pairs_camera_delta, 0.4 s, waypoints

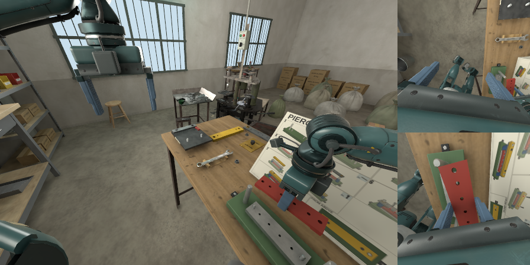R 243 179 360, 0 85 53, 79 -32 52, 50. L -171 -62 316, 0 85 53, 97 -13 20, 110. Base. Camera 475, 0 -85 -53

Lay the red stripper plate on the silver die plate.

R: position x=+10 y=+46 z=+12 rotation rx=+0.2 ry=+5.7 rz=+3.6 grip=-10 | L: position x=-1 y=+0 z=+1 | base forward=+0 left=+0 turn_left=+0.0
